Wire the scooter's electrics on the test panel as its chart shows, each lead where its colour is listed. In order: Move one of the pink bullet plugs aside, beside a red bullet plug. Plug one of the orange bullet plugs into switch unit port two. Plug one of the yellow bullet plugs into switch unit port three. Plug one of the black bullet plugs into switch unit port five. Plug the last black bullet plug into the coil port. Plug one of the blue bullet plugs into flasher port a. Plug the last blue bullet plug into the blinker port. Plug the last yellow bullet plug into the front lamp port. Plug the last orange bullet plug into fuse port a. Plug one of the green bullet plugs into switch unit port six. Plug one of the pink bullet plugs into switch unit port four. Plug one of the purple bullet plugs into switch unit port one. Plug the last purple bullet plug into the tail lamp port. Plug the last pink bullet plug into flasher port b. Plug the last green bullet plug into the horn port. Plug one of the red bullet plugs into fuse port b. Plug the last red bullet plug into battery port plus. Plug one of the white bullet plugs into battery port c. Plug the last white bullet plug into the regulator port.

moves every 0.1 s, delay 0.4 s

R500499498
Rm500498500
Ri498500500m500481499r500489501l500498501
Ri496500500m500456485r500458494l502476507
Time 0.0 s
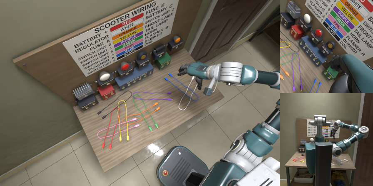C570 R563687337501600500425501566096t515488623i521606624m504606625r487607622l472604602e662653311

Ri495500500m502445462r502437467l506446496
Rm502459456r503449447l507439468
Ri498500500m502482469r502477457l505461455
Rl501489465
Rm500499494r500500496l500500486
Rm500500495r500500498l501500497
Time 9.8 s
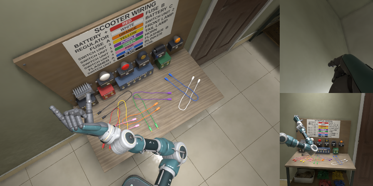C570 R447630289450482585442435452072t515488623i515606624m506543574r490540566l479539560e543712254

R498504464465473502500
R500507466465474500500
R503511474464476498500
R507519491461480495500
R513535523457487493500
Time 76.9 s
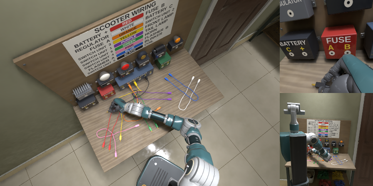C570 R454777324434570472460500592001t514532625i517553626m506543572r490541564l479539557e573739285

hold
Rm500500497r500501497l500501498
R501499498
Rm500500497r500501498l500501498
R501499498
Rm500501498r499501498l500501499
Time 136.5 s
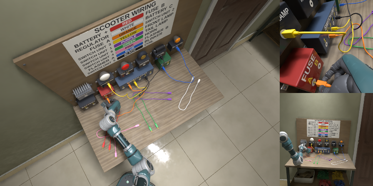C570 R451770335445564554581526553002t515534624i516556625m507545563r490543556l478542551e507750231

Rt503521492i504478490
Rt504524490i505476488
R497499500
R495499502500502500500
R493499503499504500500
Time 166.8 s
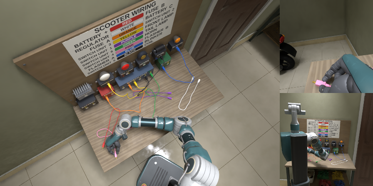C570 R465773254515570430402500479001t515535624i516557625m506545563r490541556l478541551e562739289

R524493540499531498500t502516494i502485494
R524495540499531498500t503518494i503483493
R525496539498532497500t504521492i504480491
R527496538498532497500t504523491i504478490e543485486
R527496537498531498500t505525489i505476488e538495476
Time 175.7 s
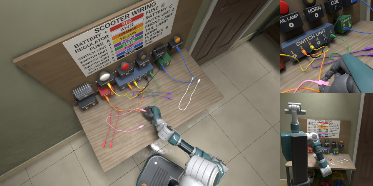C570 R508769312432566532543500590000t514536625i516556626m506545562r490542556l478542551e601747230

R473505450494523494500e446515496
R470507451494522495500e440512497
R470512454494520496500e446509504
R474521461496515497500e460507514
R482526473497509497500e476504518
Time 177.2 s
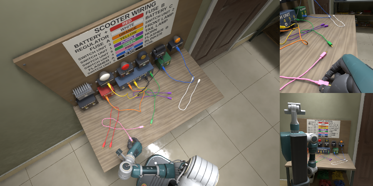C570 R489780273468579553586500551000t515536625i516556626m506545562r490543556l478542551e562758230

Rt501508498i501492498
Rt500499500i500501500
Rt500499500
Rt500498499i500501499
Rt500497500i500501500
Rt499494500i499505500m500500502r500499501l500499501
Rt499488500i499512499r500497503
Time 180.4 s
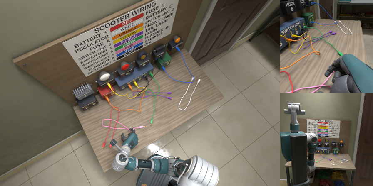C570 R480765288466579551583500556022t515521624i515573625m507543574r490540566l479539559e551758238

R506497502501463502500e562483537
R507498497501463502500e564475540
R507499494501463502500e562466544
R507499493501463502500e557457549
R506499492500463502500e550448552
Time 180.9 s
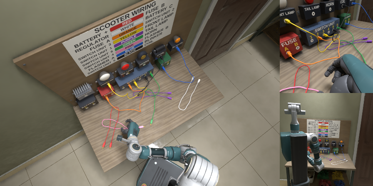C570 R479764294440577521533500594022t515521624i515573625m507543574r490540566l479539559e576754255

R505499492499463502500e540440555
R504499492499463502500e529433558
R504500492499463501500
R503501492499463501500
R503500492498464501500
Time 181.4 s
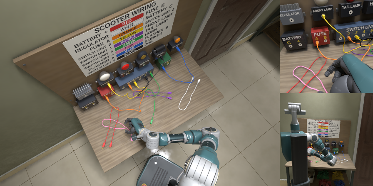C570 R482764290437575480470500595022t515521624i515573625m507543574r490540566l479539559e601733279

R503500495499473501500
R503500498499483501500
R502500496499489500500
R502500496499489500500
R502500496499489500500
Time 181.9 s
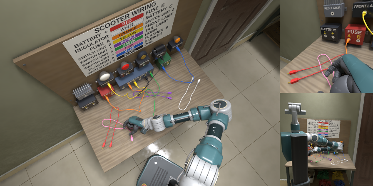C570 R484764287456574449424500565022t515521624i515573625m507543574r490540566l479539559e600700305

R501500498500491500500
R501499498500494500500
R502500498
Re503502498
Re505507496
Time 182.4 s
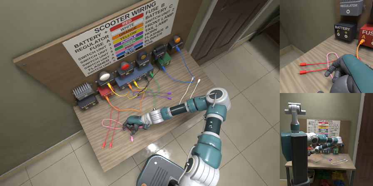C570 R485764286464573441415500552022t515521624i515573625m507543574r490540566l479539559e593689312

Re506508496
Re506508496
Re513519490
Re517522488
R502500497e517524486
Re514519488
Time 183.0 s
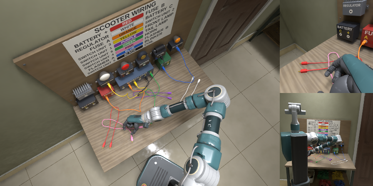C570 R485764286466573440413501550022t515521624i515573625m507543574r490540566l479539559e592687313

Re511517489
R499498498501500501500e509516490
R499499498e510520487
Re510524484
R500500498500499500500e509526483
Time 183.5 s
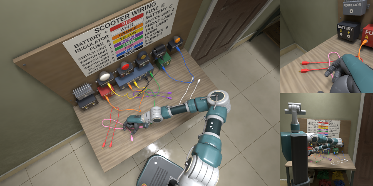C570 R485764286466573440413501550022t515521624i515573625m507543574r490540566l479539559e598696308

R501501497500490500500e501522489
R501501496500481500500
R500500495499474500500
R500502493499469500500
R500503492499465501500
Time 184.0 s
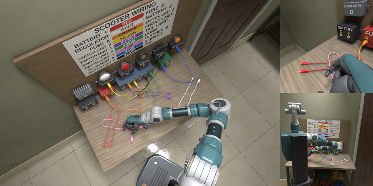C570 R485764285467573440413500549022t515521624i515573625m507543574r490540566l479539559e601708301

R499505493499463501500
R498507495499463501500
R497509497499464500500
R498509498499466499500
R498506498500472499500
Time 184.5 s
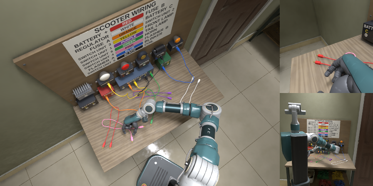C570 R487766282500571430400500500022t515521624i515573625m507543574r490540566l479539559e587720301

R499504498500480499500
R501502498500490500500
hold
R501500499501499500500
hold
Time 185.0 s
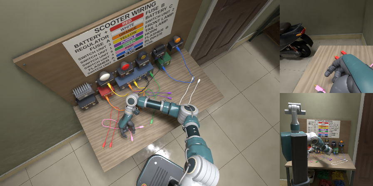C570 R486770282539569439416500446022t515521624i515573625m507543574r490540566l479539559e562727302

hold
hold
hold
R501500498
R501500497
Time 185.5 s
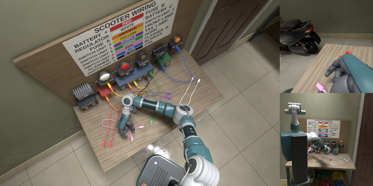C570 R487770282542569442419500441022t515521624i515573625m507543574r490540566l479539559e561727302

hold
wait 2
R507497488
R515493476
R523489462
R526487459500502500500
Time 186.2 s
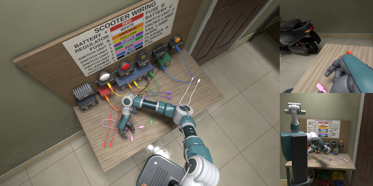C570 R487770281542569442419500441022t515521624i515573625m507543574r490540566l479539559e561727301

R519487480500509500500
R508489510499518500500
R497495534499526500500
R491503540499530500500
R492512530500525500500e519492498
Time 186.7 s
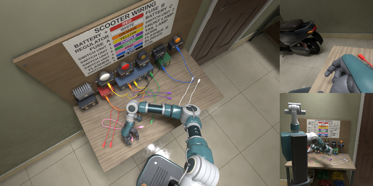C570 R496765267540570440417500445022t515521624i515573625m507543574r490540566l479539559e576725301

R497518515500517500500
R499514504500508500500
hold
hold
hold
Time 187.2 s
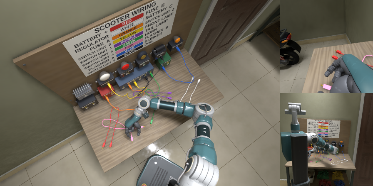C570 R493767281514569429402500481022t515521624i515573625m507543574r490540566l479539559e587720301

R495512492503500500500
R491524486505500500500
R491525487504500500500
R495518493
R498512497501501501500
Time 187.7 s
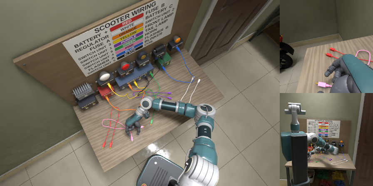C570 R492771282510570429401500486022t515521624i515573625m507543574r490540566l479539559e587721300

R500509498
R501504498501500500500
hold
R500501498
hold
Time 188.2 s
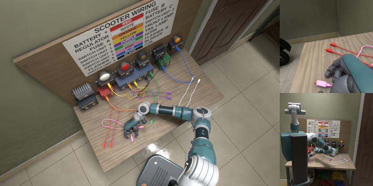C570 R489781278510573432401500486022t515521624i515573625m507543574r490540566l479539559e585726297

hold
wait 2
R501500498499501501500t499501501
hold
hold
Rt498500500
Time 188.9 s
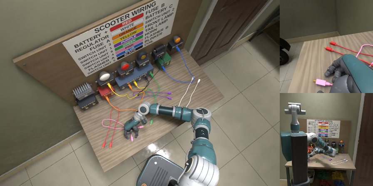C570 R489781278510573432401501486022t516521624i515572625m507543574r490540566l479539559e584726297

hold
hold
hold
hold
Rt497500499
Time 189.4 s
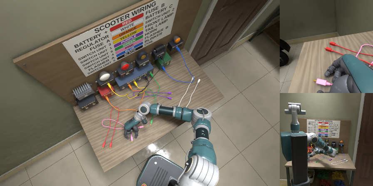C570 R490781278509572432401500486021t516522625i515572625m507543574r490540566l479539559e585726297

hold
hold
R500500499t497499500
hold
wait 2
R500497499
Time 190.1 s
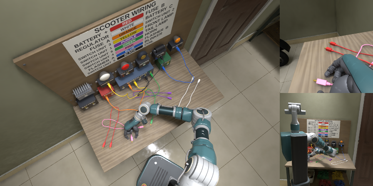C570 R490781278509572432401500486021t515522624i515572625m507543574r490540566l479539559e585726297

R500493499
R500486499t498500500
R500482498t501500500
R501487499t502500500
hold
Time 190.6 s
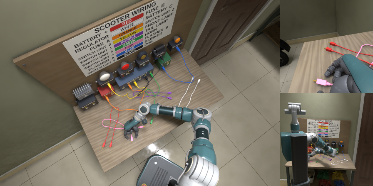C570 R489780278509572432401500487022t513521624i515572625m507543574r490540566l479539559e585726297

R500499499
hold
hold
hold
R502497500
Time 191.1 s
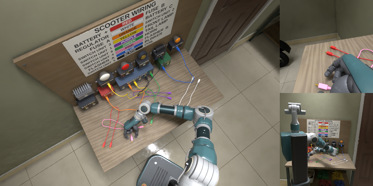C570 R489775278509572432401500487022t515521624i515572625m507543574r490540566l479539559e586724298

R503495502499500500500
R505493504
R505493505499499499500
R506492505499499499500
R505492505
R505493504498500500500
R504495503
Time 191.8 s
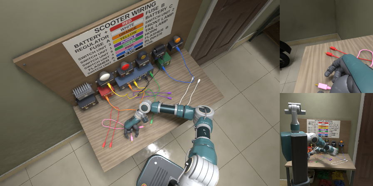C570 R491773280509572431401500487022t515521624i515572625m507543574r490540566l479539559e587722299

R503497502
hold
hold
hold
R494512491501501500500
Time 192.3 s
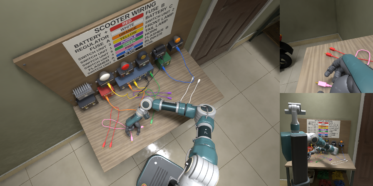C570 R493770282510570429401500486022t515521624i515572625m507543574r490540566l479539559e588720300

R489524485502502500500
R489526486
R494518492501501500500
R498512496
R500509498
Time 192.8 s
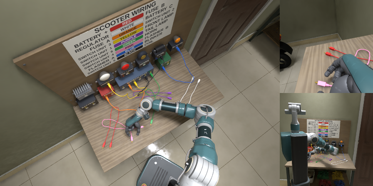C570 R491774280509570430401500487022t515521624i515572625m507543574r490540566l479539559e587723298

hold
hold
hold
R501501499501501500500t499505500i500496500
hold
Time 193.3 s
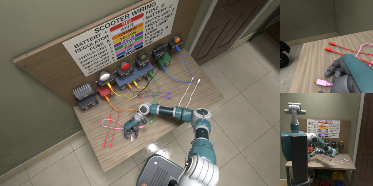C570 R489781278509571430401500488022t515521624i515572625m507543574r490540566l479539559e585727296

R501501499501501501500t499505500i500496500
R500501499501500501500t499505500i500496500
Rt499505500i500496500
R500501499t498505500i500496500
Rt498505500i500495500
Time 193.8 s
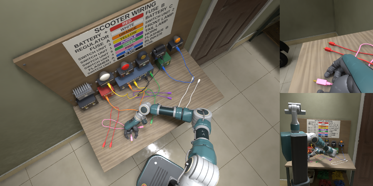C570 R489781278508572431401500489017t516524625i515569625m507543574r490540566l479539559e585727296

Rt498505500i500495500
Rt498506500i500495500
Rt498506499i500494500
Rt498506499i501494500
Rt498506500i501493500
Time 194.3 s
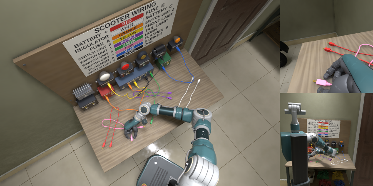C570 R489781278507572431401500489009t517529625i515564626m507543574r490540566l479539559e585727296

Rt499503500
Rt499511497i501487496m500500499r500500499l500500499
Rt501520492i504477491m500500497r500500497l501500498
Rt502528487i506470485l501500497
R501498498t501529487i505470485m500500497r500500497
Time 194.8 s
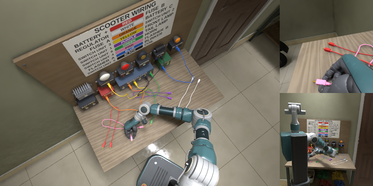C570 R489781278507572431401499489001t517535625i516559627m507543574r490540566l479539559e585727296

R501493498t501528488m500500497r500500497l501500497
R501486498t501525490i504473488m500500497r500500497
R501482499t500517494i503481493m500500497r500500497l500500498
R501487499t500514496i502484495m500500497r500500497l500500498
Ri502484494m500500497l500501498
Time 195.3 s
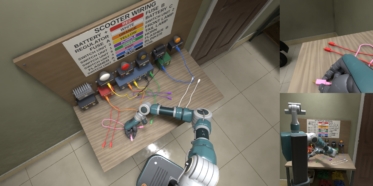C570 R489780278508572431401500489000t516537624i516557626m507544570r490540562l479539556e586726296

R500499498t501514495m500500497r500501498l500501498
hold
hold
Rm500501498r499501499l500501499
Re500509493
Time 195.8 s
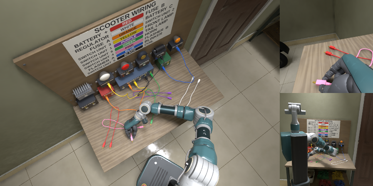C570 R489775278508572431401500489000t516536625i516557626m507544565r490540558l479540553e587724298

R500499499e500514488
R501491499500504499500r500501499l500501499e506507491
R502481501500508499500
R505478511500517498500
R509482522499526498500
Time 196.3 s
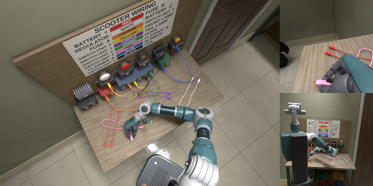C570 R489775278507572431401500489000t516536625i516557626m507545562r490541557l478541551e587727295

R511487530498531497500t501516495i503484494r500501500
R512490533498532497500t501519493i504481492
R511492533498532497500t501522492i504478491
R511493533497533498500t501524490i503475489
R511495532497533498500t503526489i502473488
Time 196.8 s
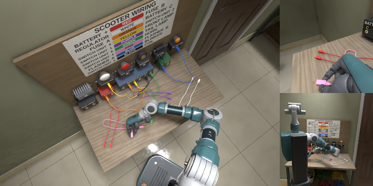C570 R491767286486572431403503522000t516536625i516557626m507545562r490542556l478542551e600719295

R511495532497532498500t505528488i504471486e519489489
R510494532497532499500t506528488e517513474
R511495532497533499500
R511496532497534500500
R511496533497534500500
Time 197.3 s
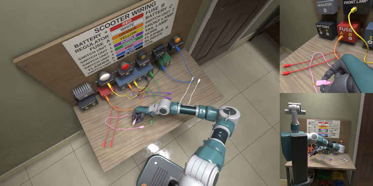C570 R496763304454570446430509571000t513537624i516557626m507545562r490543556l478542551e612707292

R510497533497534500500
R510497533497533500500
R509498532496533500500
R508498532496534501500
R507498532497534501500e455535482
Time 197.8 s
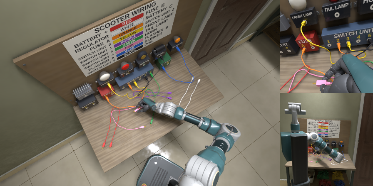C570 R501760324429567480486514598000t514537624i516557626m507545562r490543556l478542551e613729271

R507499531497534501500e452530488
R507500531497533502500e449525493
R506501531497533502500e445521496
R505502532498534502500e443516501
R504504531498534503500e442511505
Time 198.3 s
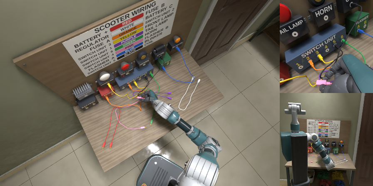C570 R505759341426566515536519592000t515537624i516557626m507545562r490543556l478542551e593747259

R502511529498532503500e446506506
R501519526499528502500e452502507
R499525518499518501500
R497526508
R498517501500502500500t502526489i505472487
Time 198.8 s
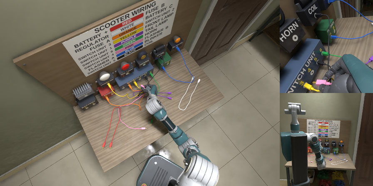C570 R509762361444563555581525553000t516537624i516557626m507545562r490543556l478542551e567754260

R499507498t501519493i504479492r500501499
Rt501514495i503484494
hold
hold
hold
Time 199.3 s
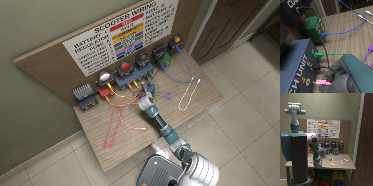C570 R509770364451563561586526544000t515537625i519557627m507545562r490543556l478542550e559755259

R500499499
hold
R499499500
hold
R500499499
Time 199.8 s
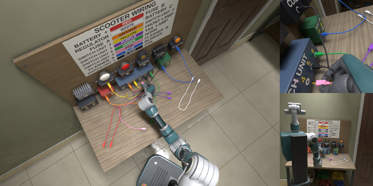C570 R509770365451563560586525544000t515536625i517558627m507545562r490543555l478542550e559755259

hold
hold
hold
hold
hold
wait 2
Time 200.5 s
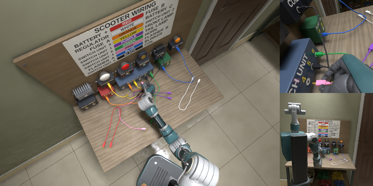C570 R508770365451563560586525544000t515536625i517558627m507545562r490543555l478542550e558755260

hold
R497500503499505500500
R494500507499510500500
R494500506499508500500
hold
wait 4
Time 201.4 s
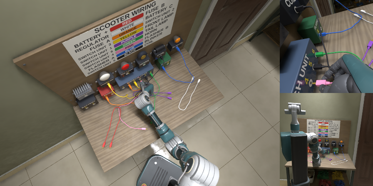C570 R507771367457564564590526535000t515536625i517558627m507545562r490543555l478542550e552754262

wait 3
R499499500501501500500
R498499501501502500500
R497499503
R497499504
hold
R499499501t502515495i502482493
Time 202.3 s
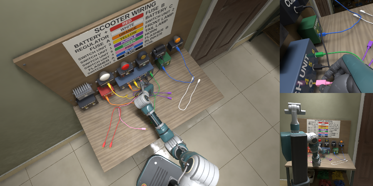C570 R507771367457563565590526535000t515536625i517558627m507545562r490543555l478542550e551753262

Rt502518494i502480492
Rt502521492i502477490
Rt503525490i503473488
R497500501500501500500t504527488i504471486
R495500502500503500500t504528488i503470485
